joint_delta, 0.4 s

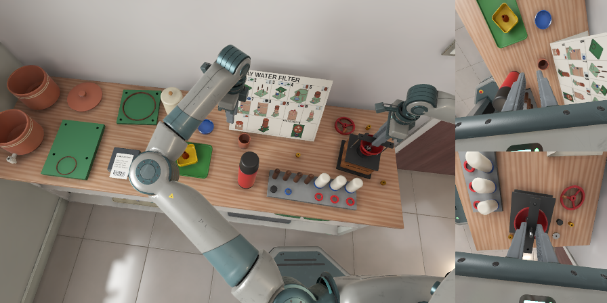R joints 95 38 -92 106 94 -90 -2, 589 -176 892, 0 0 -100, 94 -33 0, 20. L joints 100 50 -83 91 97 -104 -68, 632 356 1000, 0 0 -100, 94 -33 0, 25. Torso joints 606. Base. Camera 140 375 1827, 40 0 -92, -1 -100 0

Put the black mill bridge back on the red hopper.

R486500495501486510501480 B500500500
